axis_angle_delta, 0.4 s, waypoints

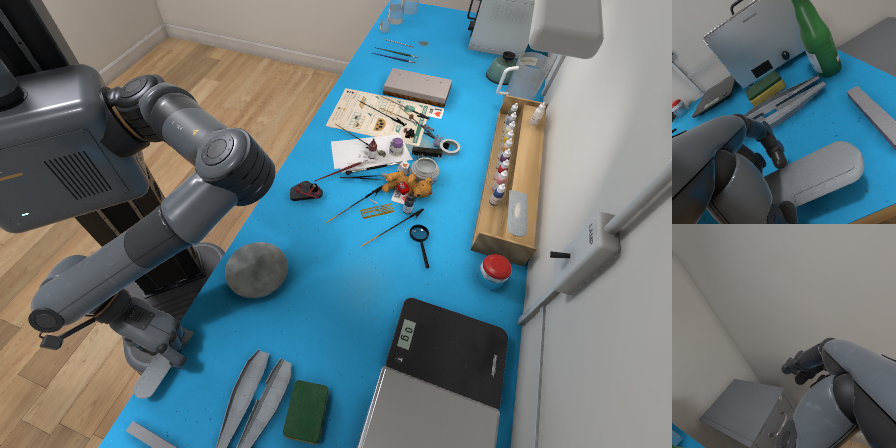R 512 -191 280, 43 74 -52, 85 -53 -5, 96, tips 17 -13 122, 29 106 123, 6 107 125, -18 107 121. L 443 81 34, 13 -2 -99, -62 -78 -7, 19, tips 17 -22 107, 26 -71 109, 6 -45 66, -13 -42 59. Camera 777 290 774, -54 24 -81, 41 91 0

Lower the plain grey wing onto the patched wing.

right position: 0.0 0.0 0.0; thumb: 0.0 0.0 0.0; index: 0.0 0.0 0.0; middle: 0.0 0.0 0.0; ring: 0.0 0.0 0.0
left position: 2.7 13.8 4.9; rotation: 0.42 -0.74 0.53 22.0; gripper: 0.4; thumb: 0.0 -0.3 -0.1; index: 0.0 0.3 -0.1; middle: 0.0 0.0 0.0; ring: 0.0 0.1 0.0
